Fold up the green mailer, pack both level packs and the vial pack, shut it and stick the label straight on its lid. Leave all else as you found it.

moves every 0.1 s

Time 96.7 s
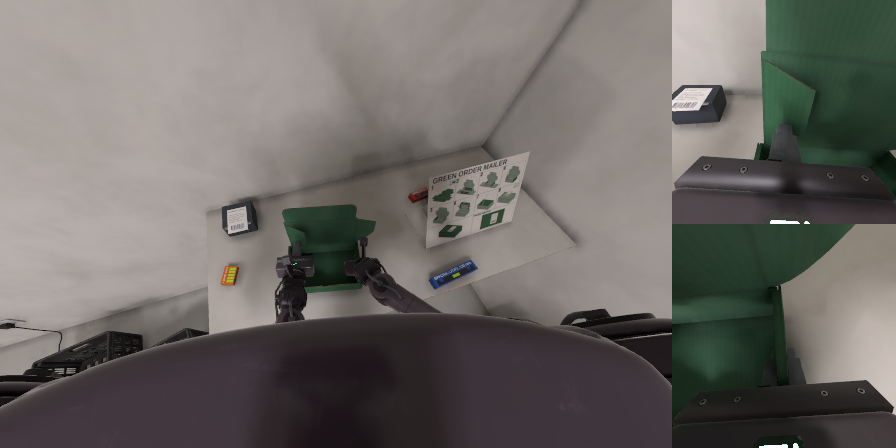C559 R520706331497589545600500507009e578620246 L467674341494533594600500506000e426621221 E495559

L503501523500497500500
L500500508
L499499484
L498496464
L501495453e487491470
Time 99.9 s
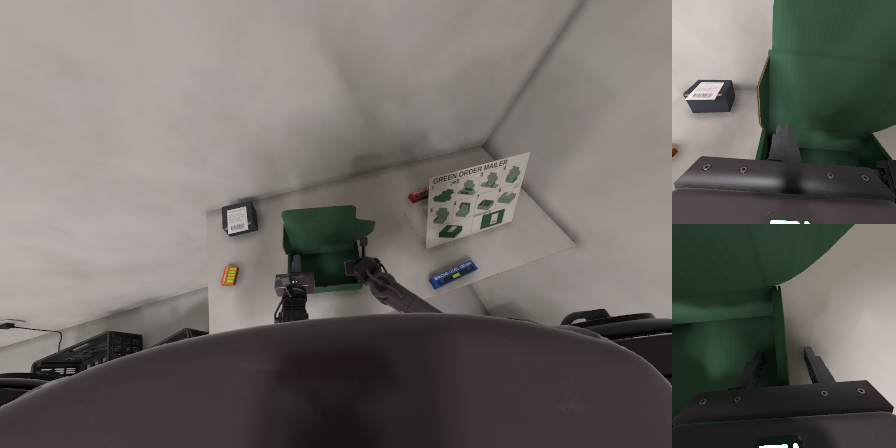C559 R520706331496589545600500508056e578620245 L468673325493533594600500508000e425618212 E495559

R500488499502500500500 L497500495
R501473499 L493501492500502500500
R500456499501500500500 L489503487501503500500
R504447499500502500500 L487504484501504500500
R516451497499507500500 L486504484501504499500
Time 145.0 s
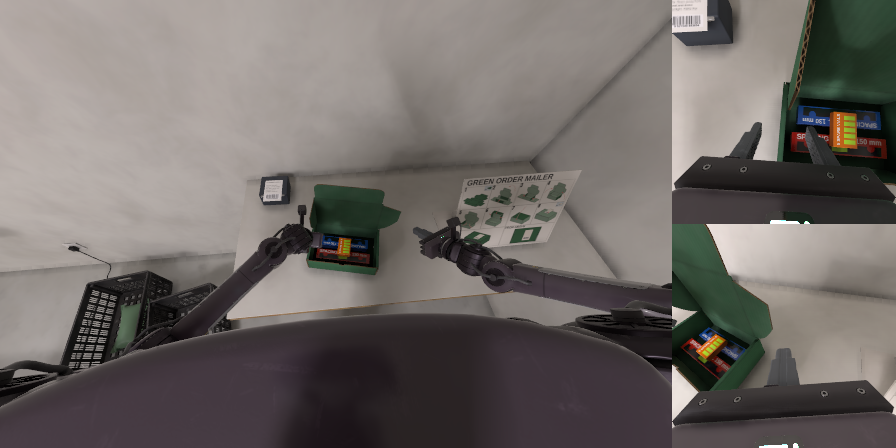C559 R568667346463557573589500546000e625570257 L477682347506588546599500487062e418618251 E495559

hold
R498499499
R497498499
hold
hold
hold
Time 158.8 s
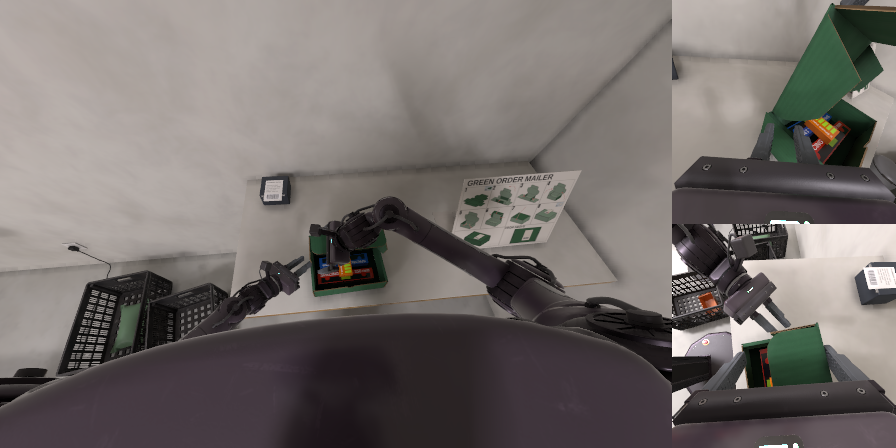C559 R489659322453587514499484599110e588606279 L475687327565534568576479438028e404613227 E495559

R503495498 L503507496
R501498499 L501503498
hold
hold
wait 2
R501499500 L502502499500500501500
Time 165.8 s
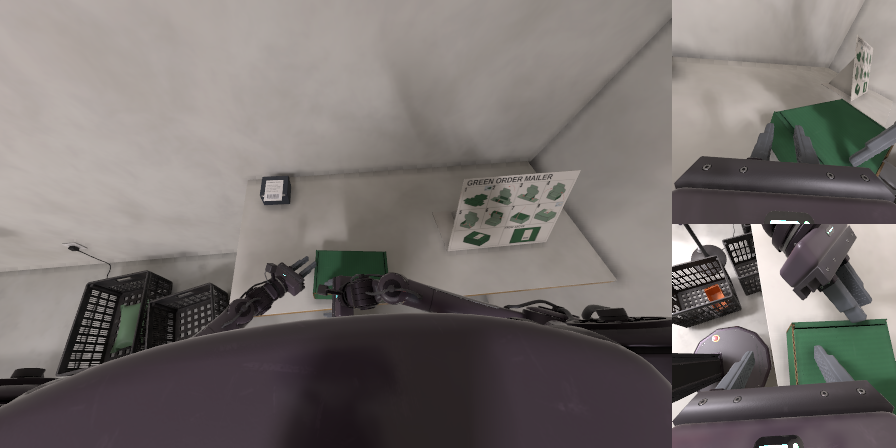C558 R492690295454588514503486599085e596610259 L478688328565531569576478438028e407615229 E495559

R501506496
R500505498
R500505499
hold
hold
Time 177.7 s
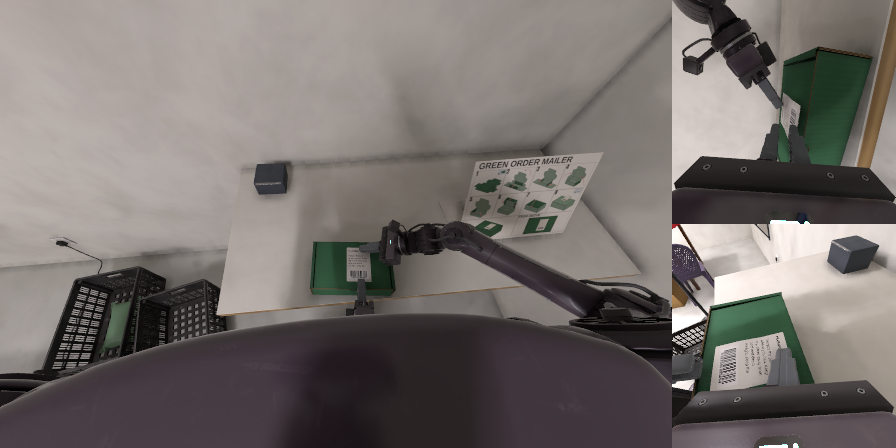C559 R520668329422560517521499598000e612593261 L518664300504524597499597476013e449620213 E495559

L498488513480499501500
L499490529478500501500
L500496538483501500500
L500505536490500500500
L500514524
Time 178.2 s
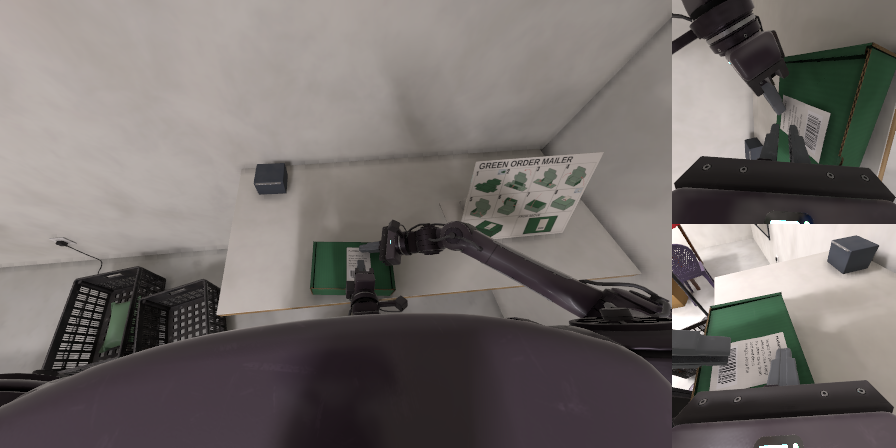C559 R520668329422560517521499598000e612593261 L518661315503553585498585447013e453621216 E495559

L500518512
L499515504
L499509500
L499505499
R500502498 L498497499
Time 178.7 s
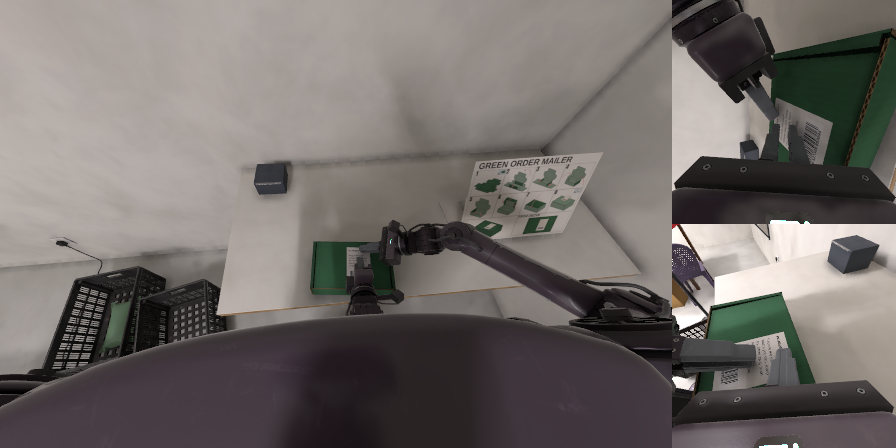C558 R520668329422560517521499598000e612593262 L518667319503552585498585448012e454621220 E495559

R500496498 L497486498
R500492499 L489476493
R499488499 L477473484
R499490498 L469475478
L465476478
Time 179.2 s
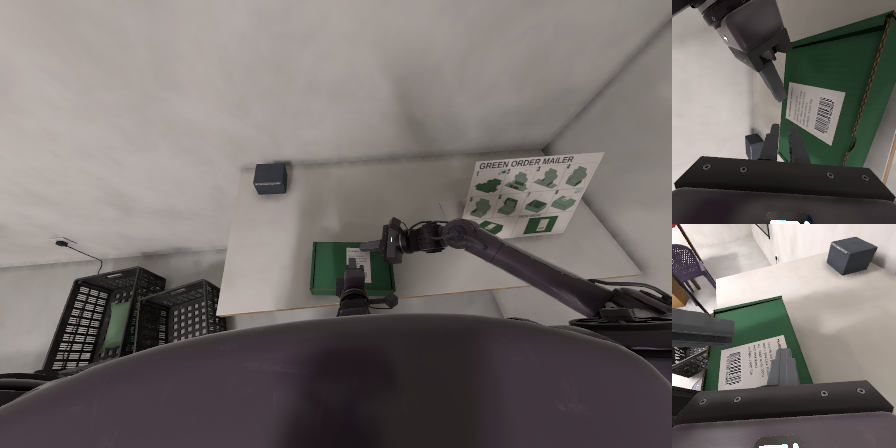C559 R520664328423561517521500598000e613591260 L509656312503553585498585447013e445620212 E495559

L473483483
L488492492
L498498499500500500500
R500500499 L500500500
hold
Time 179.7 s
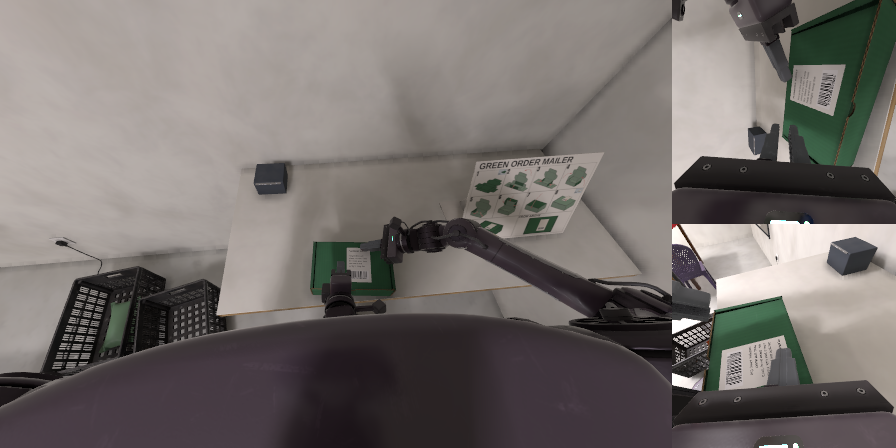C559 R520664329423561517521500598000e614591260 L503651309503553585498585447013e439619209 E495559

hold
hold
R497499498
L499500499
R498499499
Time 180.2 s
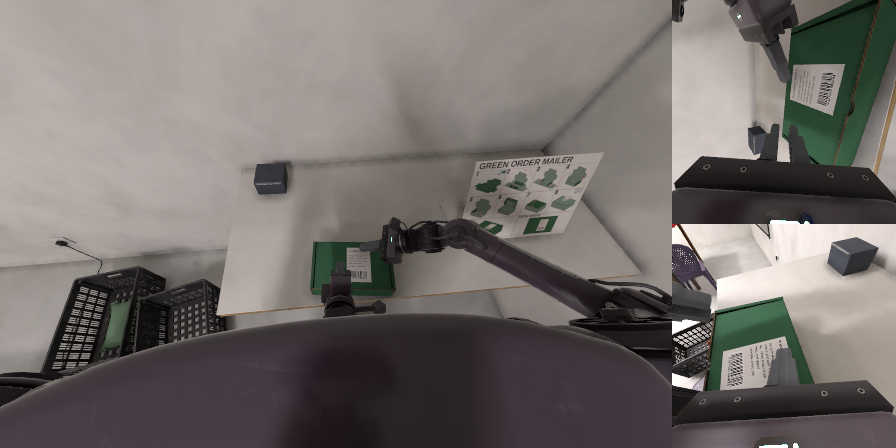C559 R520664328423562517521500598000e614591260 L503652308503553585498585447013e439619209 E495559

hold
hold
R501499491500497497540 L477486494
R503500483500493495540 L457473490
R504500476501491492540 L456473491
R505500473501490491540 L467480493
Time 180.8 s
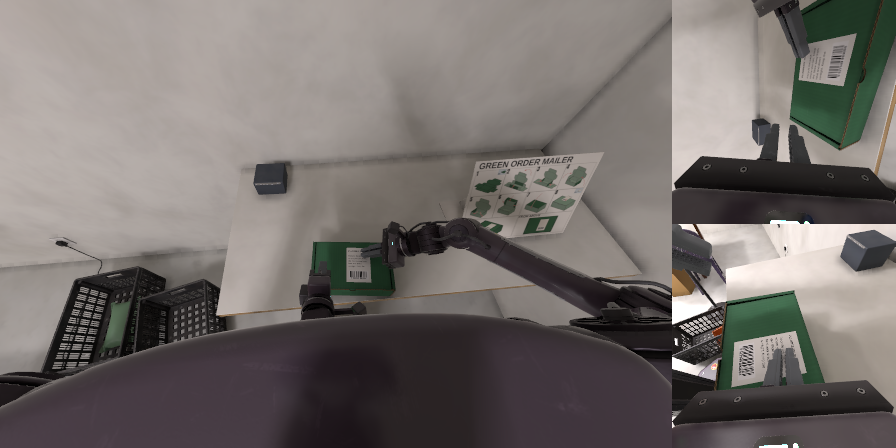C559 R521664322426567511512498599012e615589261 L489643306503553585498585447013e427616205 E495559

R506505480501492493540 L483489496
R504510488500495496540 L496496499
R502512494500497498540
R500511498500499500531
R499506499
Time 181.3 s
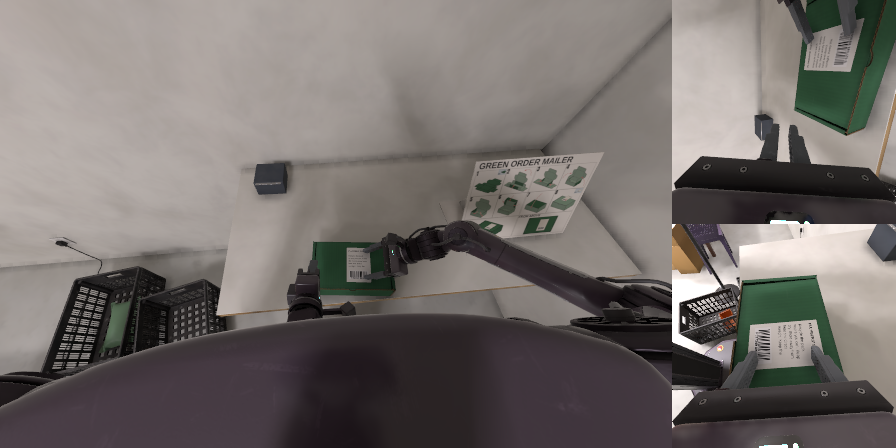C559 R523668317430571505504497600083e615589261 L485640305503553585498585447013e423615204 E495559

R498504496
R496498495
R491492496
R473491500
R458495501
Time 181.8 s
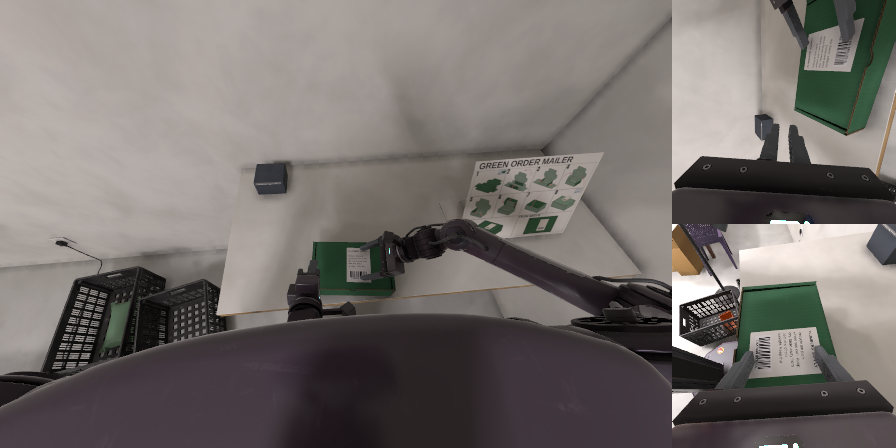C559 R518666317430572505504497600086e614590262 L485640305503553585498585447013e423615204 E495559

R466501500
R483505499
R495508498
R500508499
hold
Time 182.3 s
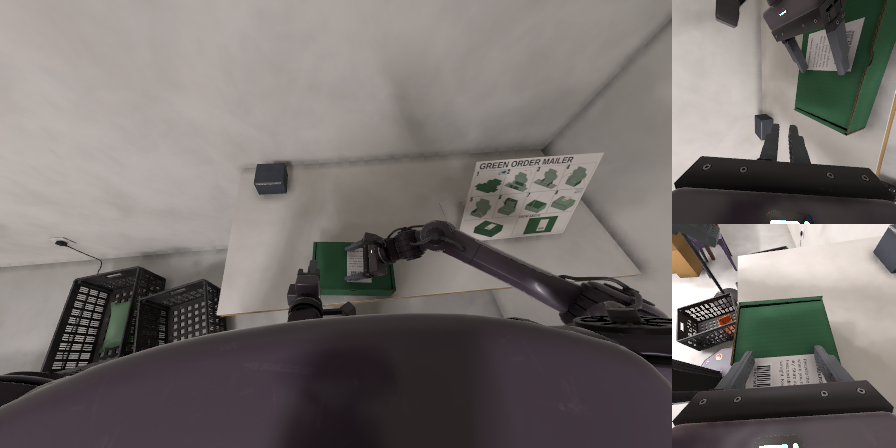C559 R508668317430571505504497600086e608596265 L485640305503553585498585447013e424615204 E495559

R501502499
R505490497
R513475495
R528464490
R543463483
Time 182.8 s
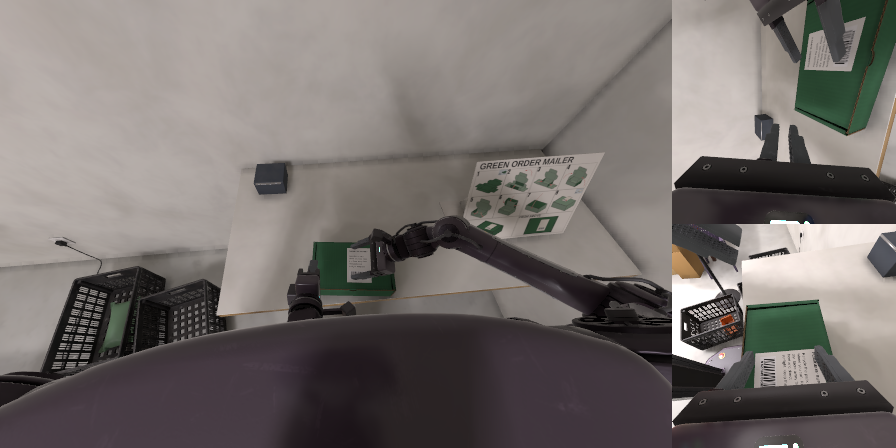C559 R515659314431572505504497600086e615589261 L485640305503553585498585447013e424615204 E495559

R550464480
R549465481
R539471485
R528478489
R515488494
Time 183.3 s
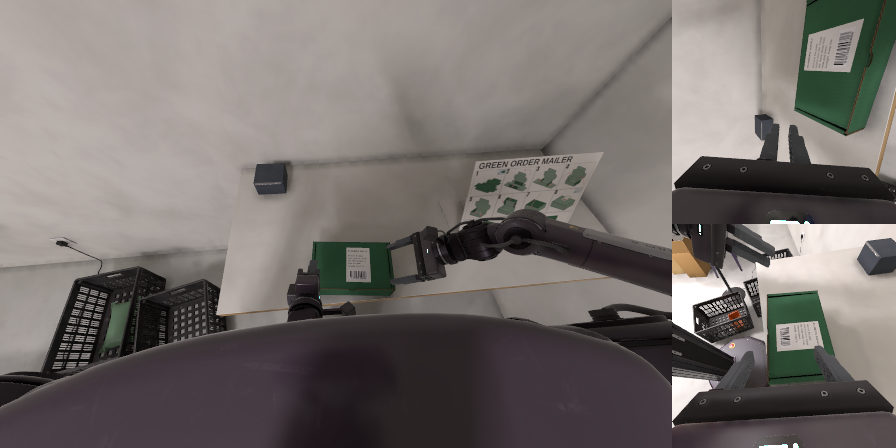C559 R538643306431572505504497600086e628554254 L485640305503553585498585447013e423615204 E495559

R504496497
hold
hold
hold
hold
R500500500
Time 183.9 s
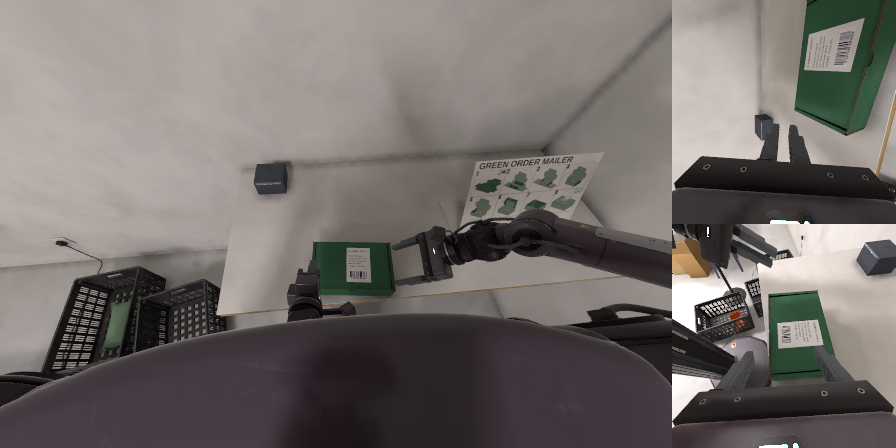C559 R539642306430572505504497600086e628551254 L485640305503553585498585447013e423615204 E495559

R501500500
hold
hold
hold
hold
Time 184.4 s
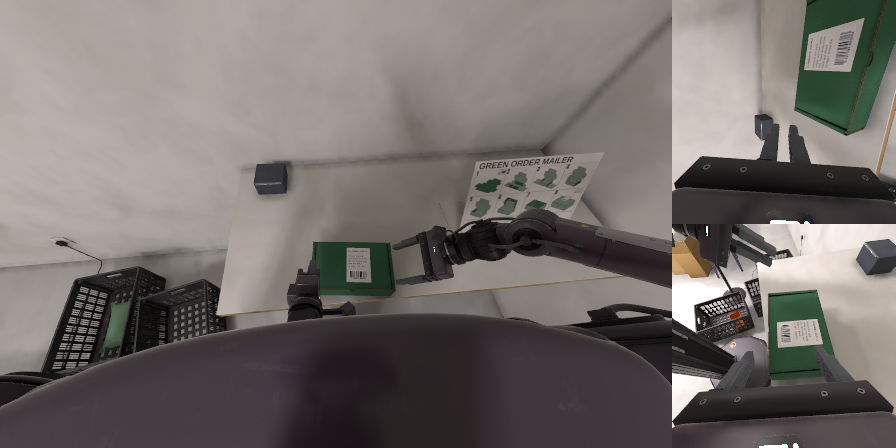C559 R540642306430572505504497600086e628550254 L485640305503553585498585447013e423615204 E495559

hold
hold
hold
hold
hold
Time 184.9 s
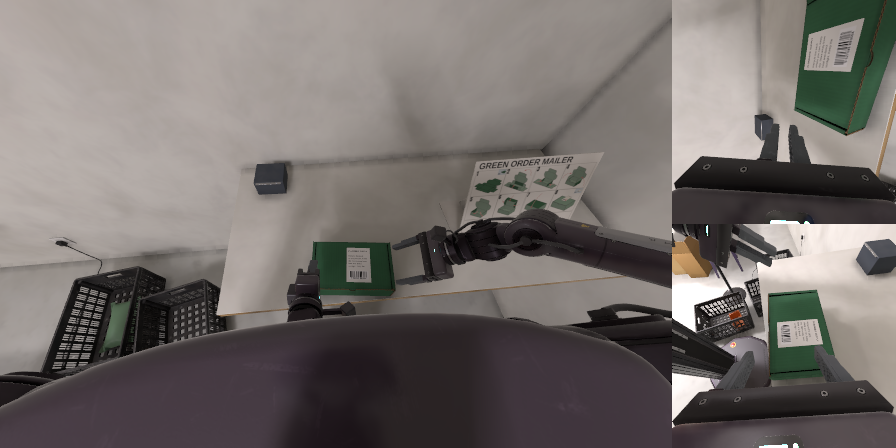C559 R540642306430572505504497600086e629550254 L485640305503553585498585447013e423615204 E495559

done
